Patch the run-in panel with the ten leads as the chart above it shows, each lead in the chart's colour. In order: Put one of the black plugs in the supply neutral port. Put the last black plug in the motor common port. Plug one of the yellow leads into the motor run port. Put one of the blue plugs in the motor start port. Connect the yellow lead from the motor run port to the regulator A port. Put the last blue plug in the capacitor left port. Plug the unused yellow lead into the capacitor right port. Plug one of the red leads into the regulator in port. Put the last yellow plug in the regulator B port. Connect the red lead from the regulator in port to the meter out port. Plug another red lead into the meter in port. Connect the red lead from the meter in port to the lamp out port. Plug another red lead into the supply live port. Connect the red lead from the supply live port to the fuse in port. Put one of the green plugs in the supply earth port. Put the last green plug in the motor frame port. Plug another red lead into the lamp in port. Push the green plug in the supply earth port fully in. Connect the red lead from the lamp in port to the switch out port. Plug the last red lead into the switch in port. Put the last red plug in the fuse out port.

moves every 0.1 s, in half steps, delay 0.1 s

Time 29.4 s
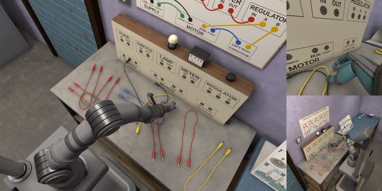C560 R529727370502574567600501497015t513520605i513559606m505536562e469629305

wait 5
R500500502
hold
hold
hold
R501504514t500502500i500497500
R503510528t500503499i500496499
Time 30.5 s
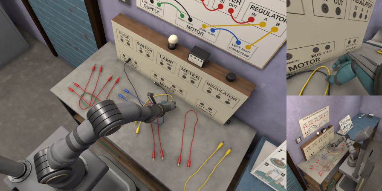C560 R529727371502574567600500497015t513520605i513559606m505536562e470631306

R504522542t501512497i501488497m500500499
R506530544t500502500i500498500m500500501
R504532536t500509498i501491498m500500499
R503526524t499496501i499503501m500500501
R501516512t500503499i500496499m500501500
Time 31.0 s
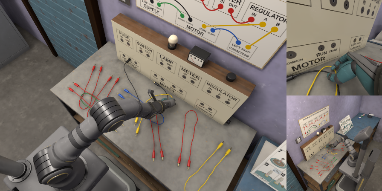C560 R530731378502574567600500497005t513527604i514552605m505536562e470636311

R500508504t500496501i499504501m500500501
hold
Rt499502500i500498500m500500499
Rt500507498i501493498m500500497
Rt500508498i501492498
Rt500512496i502489496m500500497
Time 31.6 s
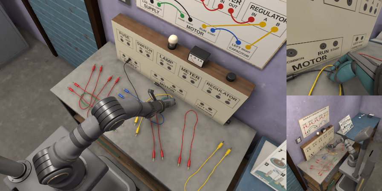C560 R530733379502574567600500497002t514529603i514549604m505537561e471637312

Rt500510497i502491497m500500497
Rt499509497i501492497
Rt499509497i501491497m500500497
Rt499510497i501491496
Ri502491496m500500497
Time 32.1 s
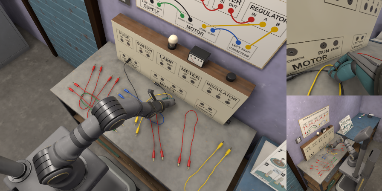C560 R530733379502574567600500497000t515535602i514543603m505537557e471638312

Rt500510496i502490496
Rt499510496m500500498
R500500500500498500500m500501498
R496500496500496500500t498511496i500489495
R490500490500492500500
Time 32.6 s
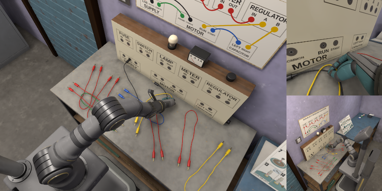C560 R530733379502574567600500497000t516535602i516543603m505537553e471638312

R481498485500484500500
R473500479500476500500t500512495
R463500478500466500500i502488495
R457500478500460500500
R453500478500454502500
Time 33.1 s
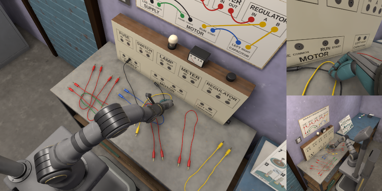C560 R525733376493574566599499511000t515536603i514543604m506538553e474636306

R451500482500452502500i502488494
R453500484500452502500
R461500488500458500500
R472498491500466500500
R482500495500478500500i497489495
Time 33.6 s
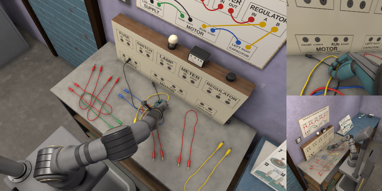C560 R515733373473575561591500541000t514537602i520542604m505538553e480639290

hold
Rt499499502i494502502m500499510
R498500500i493501502
Ri494499501
Rt500500502i498493498
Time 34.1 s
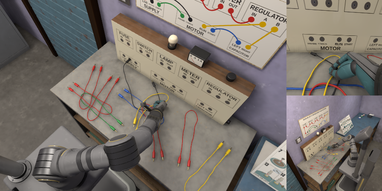C560 R514732372469574559588500547000t513538603i515546606m506536561e482642284

Rt500496501i499499499
Rt500487501i499506499
Rt500479499i499512499
Rt500476499i499513499
Rt499479498i499513499
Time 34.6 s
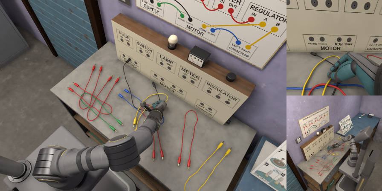C560 R513732372468574559588500547004t514527604i513550605m505537563e482642284

R502502500500500500500t499485499i499510500
Ri499509500
R502500500t500504501i500498500m500500499
R502498498t500516499i501489498m500500497
R502484494t501523498i502482496
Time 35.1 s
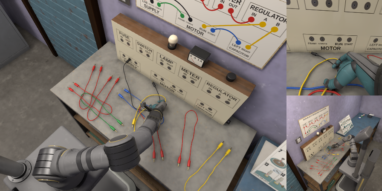C560 R513733372468574559588500548024t513511603i513559604m506537562e482642284

R498466494500504500500t501520497m500500497
R478448509500516502500i501491497m500500497
R457444532500530502500t499491503i498514504m500500502
R455464562500542500500m500500502
R466488582500546498500
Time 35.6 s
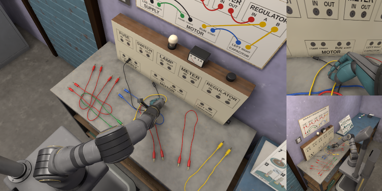C560 R510725374473574562592501539002t514528603i514549603m506537560e477633288

R488512581500538496500m500500502
R503520566500524498500
R508518542500512498500
R507510520
hold
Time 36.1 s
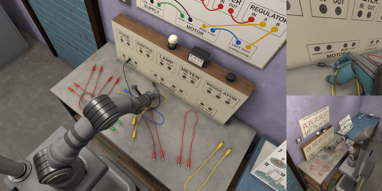C560 R508727387487574566598500520015t513520605i513558605m506537562e467630310

hold
hold
R505502514
R509506530500498500500
R514510543
R516516549500496500500
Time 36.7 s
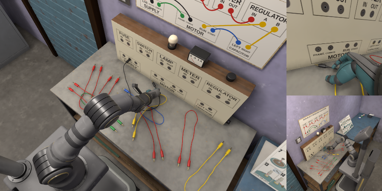C560 R509728390487574566598500520015t513519605i513558605m506537562e467631312

R518520551500496500500
R516524549500496500500
R512524539
R507522526500498500500
R505514514
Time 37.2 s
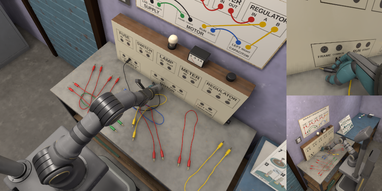C560 R512732400485574565597500523015t513519605i513558605m506537562e469639317

hold
Rt498501499
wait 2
Ri499502500
Rt498505500i499496500
Ri500496500
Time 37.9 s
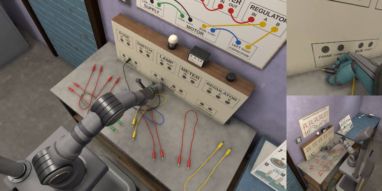C560 R512733401485574566597499523016t514519604i513557605m506537562e469641318

hold
Rt499504500i500495500
Rt499504500i500495500
Rt499504500i500495500
Rt498505500i500493500
Rt499505500i501493500
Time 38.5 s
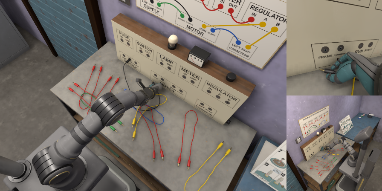C560 R513732401485574566597499523008t514525605i513554606m506537562e469641318

Rt499505500i501492499
Rt499505500i501490499
Rt499504499i500492498
Rt500510496i502486495m500500498
Rt500516493i503480491m500500497
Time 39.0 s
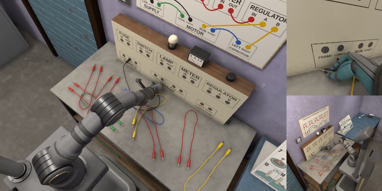C560 R512732401485574566597499523002t514528605i514550607m506537562e469641318

Rt500518493i503480491
Rm500500497
Rm500500497
hold
hold
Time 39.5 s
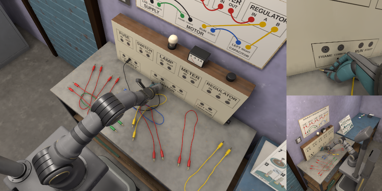C560 R512733401485574565597499523001t515529604i516548606m506537558e469641318

Rt500517494m500500497
hold
R494500492
R487490481m500500498
R478476467498512502500
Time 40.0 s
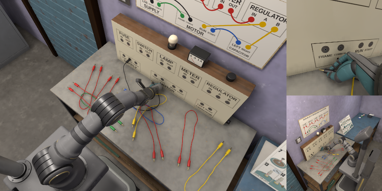C560 R512733401485574565597500523001t515529604i516548606m506537555e469641318

R472460455498536502500
R472450451496558500500t503513496i499487495m500501499
R476446453496572500500t505515495i500485494
R486444455496578498500t506517494i501484493
R494442460496580500500t505519493i502482492
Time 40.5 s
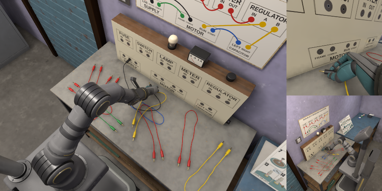C560 R508726393500575566600501499002t512528605i514548606m506538553e456630322

R507446472496580500500e425484526
R519452485496580502500i497481492
R528470501494570502500t506518493i496481491
R531492517494550504500
R527506521496530502500t507515494i500484493
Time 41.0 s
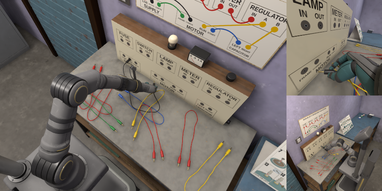C560 R511716388533576555586500448001t512529604i516548606m506538553e442626327

Rt504510497i500490496
R508504508t501509497i501492497
Rt498509497
Rt497509497
hold
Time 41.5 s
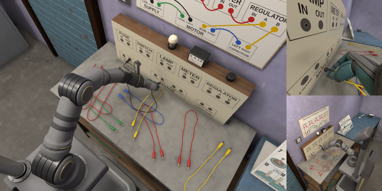C560 R514717391540578549578500437002t518528604i513548606m506538553e444632331

hold
hold
hold
hold
hold
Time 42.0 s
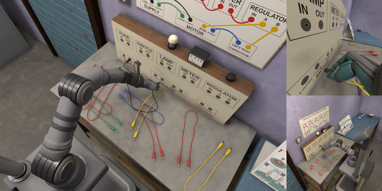C560 R514717391540577549578500437002t515528604i513549606m506538553e444632331

hold
hold
hold
hold
hold
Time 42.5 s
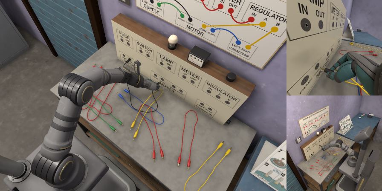C560 R514717391540577549578500438002t515528604i513549606m506538553e444632331

hold
Rt498509497
hold
hold
hold
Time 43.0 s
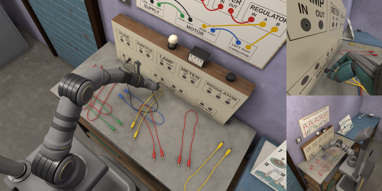C560 R514717391540577549578500438002t514528604i513549606m506538553e444632331

R506498504
R510498508
R515498511
R515498511
R511498512
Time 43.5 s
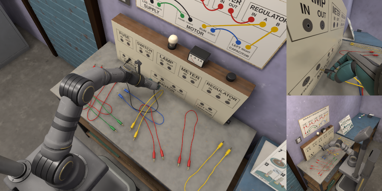C560 R515717392540578549578500438002t513528604i513549606m506538553e445632331

R508500508
R504500506
R504500504t501508498m500500501
R504500506t502509498
Rt503510497i502488496
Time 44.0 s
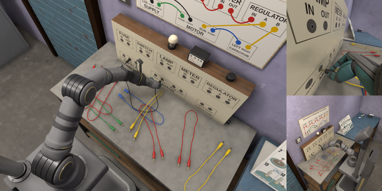C560 R517717393540578549578500437002t512529604i513549606m506538553e446634331

Rt503512496i502487495
Rt504514495i503485494m500500499
Rt504515495i503484494
Rt504516494i503482493
hold
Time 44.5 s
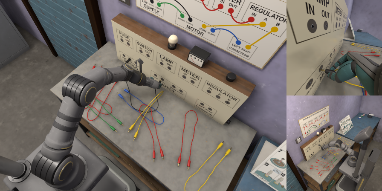C560 R517717393540578549578500437001t512529604i514549606m506538553e446634332

hold
hold
hold
R498498498502504500500
R494498494504510498500
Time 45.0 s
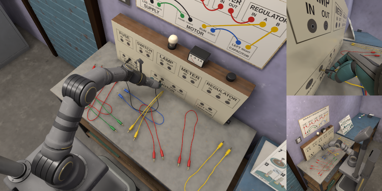C560 R517717393540578549578500437001t512530604i513549606m506538553e446634332

R490500490506514496500
R487500489506518494500t504514495i503485494
R490500490506516496500t503509497i502490496
R494498496504514496500t502507498i501491497
R498500500504510498500
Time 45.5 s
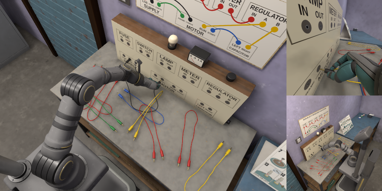C560 R515717392546575548572500431002t514529604i515549606m506538553e444634333

R500500500m500500501
hold
hold
hold
hold
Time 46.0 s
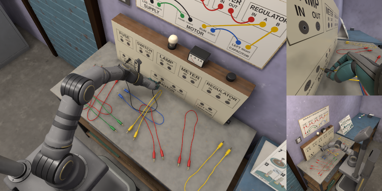C560 R515717392549574547569500428002t515528604i514548606m506538553e444635333

hold
R502498498
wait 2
R502502494500492500500
R502504492500486500500
R504506494500482500500
R506504500500484500500
R508502504
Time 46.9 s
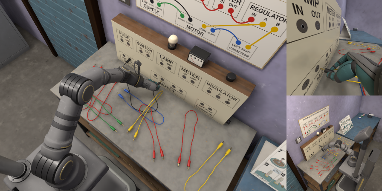C560 R515717391545574550574500433002t515528604i514548606m506538553e444634332

R508500506t500509497i501492497
R508500506
R506500508
R506498508
R506496506
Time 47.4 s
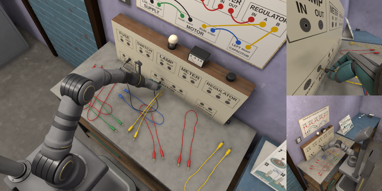C560 R517717392544574552576500435002t514529604i513549606m506538554e445634332

R504496506
R504496504
R504496504
R504498502
hold
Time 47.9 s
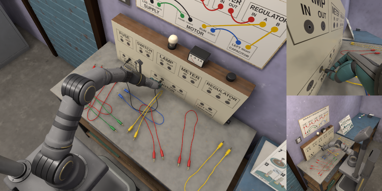C560 R517717394544574552576500435002t514529604i513549606m506538554e445635332

hold
hold
R502498504
R502496506
hold
R504496504t501510497i502489497
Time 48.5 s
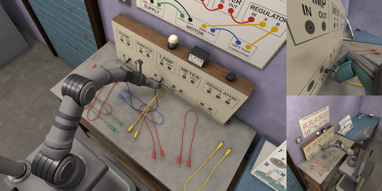C560 R518717394544574551576500435002t513529604i513549606m506538554e445635333

R502500504t501511497i502488496m500500499
R502502506t502513496i503486495
R500502506t503514495i503484494
R502498506t503515494i503483493
R504498502t502516494i502482493
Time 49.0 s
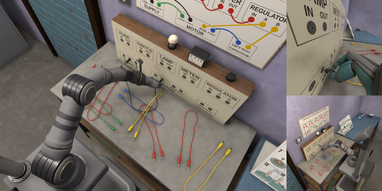C560 R518717395544574551576500435001t514529604i514549606m506538553e445636333

hold
hold
hold
hold
hold
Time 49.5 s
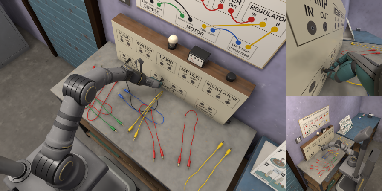C560 R518717395544574551576500435001t514530604i517548606m506538553e446636333

Rt501508498i499490497
R500500502498498502500t501500500i500501500
R498500498496498504500t500499500
R494502492494500506500t500499500i501502500
R491502484492500506500t500498500i501501500
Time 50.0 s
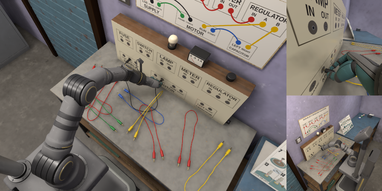C560 R518717395543574551576500435003t514528604i516550607m506538553e446636333

R489504482490500508500t500497500i500502500
R491504484t499494500i498506499m500499504
R496502492494500504500i497505499m500500505
Rt499498500i497503499m499500506
Rm499500505
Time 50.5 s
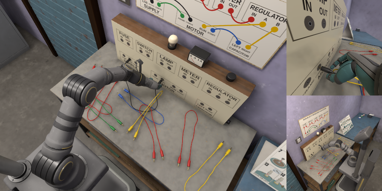C560 R516718392540579547576500435010t514523604i516555606m506537555e446634331

Ri498500500m500500504
Rm500499503
R500498498t499505500i499495500m500500503
R498498498t500505500i500494500
Rt500505500i501494500m500500501
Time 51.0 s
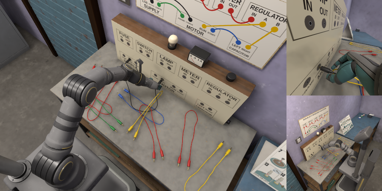C560 R516717392540579547576500435008t513525604i513554606m505537562e446634331

Rt500505500i501493500
Rt500504500i501494500
Rt500504500i501494500
Rt500505500i500497499
Rt501509497i502488496m500500499
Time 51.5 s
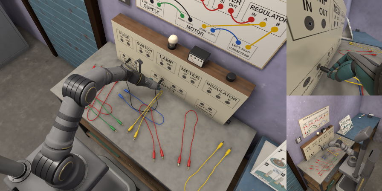C560 R516717392540579547576500435000t513530605i514547606m505537562e446634331

R504500504t502519491i504478489m500500497
R509498512t503530485i506469483
R513498519t504531485m500500497
R513498523m500500497
R513500527502500500500
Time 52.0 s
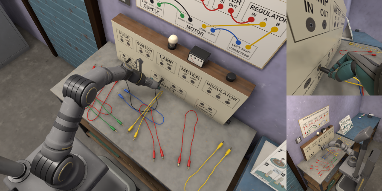C560 R516717392540579546576500435000t511533604i514543605m505537559e447634332

R513506529t504522489i505476486m500500497
Rt505523489i506474486
R513514521t505518492i504479489m500500497
Rt506512496i503484493
Rt507506498i502491496m500500499
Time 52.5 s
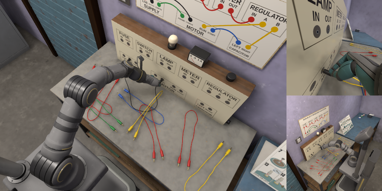C560 R517715396540579547576500435000t507540601i516533602m505537555e447636332

Rt506498502i499505503m500500501
Rm500500503
Rm500500503
Rm500500503
hold
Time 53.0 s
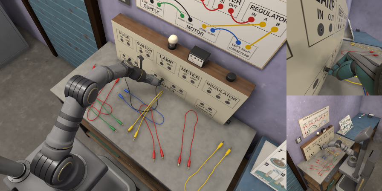C560 R517715396540579547576500435000t507541601i516532601m505537558e447637333

hold
hold
Rt505499501i500503502
hold
hold
R508512500i501502501
Rt504500501
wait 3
R510512500
Ri501502501
hold
Rt503499500
hold
hold
R504512490t503498501i501502501m500500501
R501512480t503493502i500508503m500500502
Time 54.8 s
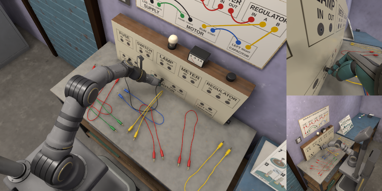C560 R517716396540579547576500435000t508540601i517534602m505537559e447637332

R499512478t502486503i499517504m500500503
Rt500484503i498521504m500500503
Rt501485503i499522504
Rt502490502i499525503
Ri497529501
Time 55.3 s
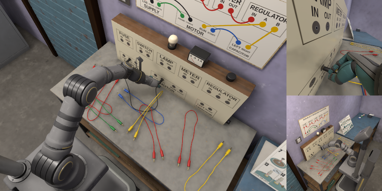C560 R516716395540578548576500435000t509525604i516537604m505537562e447635332

R508510490t501499500i496530499
R506510490i494530500
Rt502500500i494526502
R500504496i498502502
R496500494i501490503
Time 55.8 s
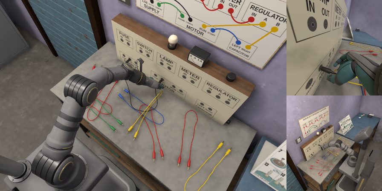C560 R517717393540579547576500435017t511523604i511568602m505537562e447635332

Ri502487503
hold
Rt501500500
hold
hold
Rt501501500i500496499
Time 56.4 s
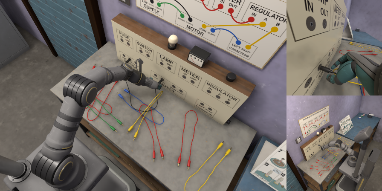C560 R516717393540579547576500435010t512523604i513556606m505537562e447634332

R500500500t500503501i500494500
hold
Rt500504500i500495500
Rt500506500i500494500
Rt500506500i501494500
Rt500505500i501494500
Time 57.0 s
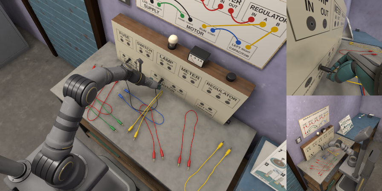C560 R516717393540579547576500435003t513527605i513549606m505537562e447634332

Rt500506500i500499499
R504500504t500506498i501491497
R508500508t502517493i503482492m500500498
R509500512t504526487i506473486m500500497
R509498516t504531485i506470483
